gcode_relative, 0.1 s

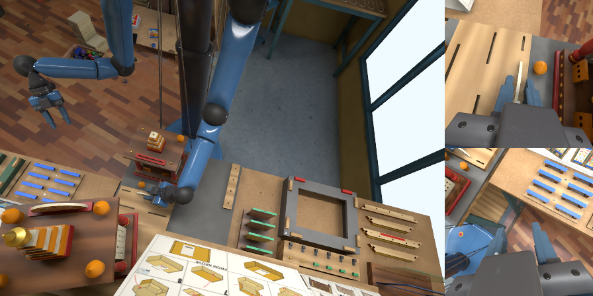R 408 -403 986, 44 37 -82, 64 -77 0, 44. L 564 -1 845, 0 -71 -71, -100 -1 0, 20. Base. Camera 767 244 1822, -47 1 -89, -22 97 13

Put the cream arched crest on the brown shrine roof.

T2 G91 G1 X-0.3 Y-2.0 Z-2.6
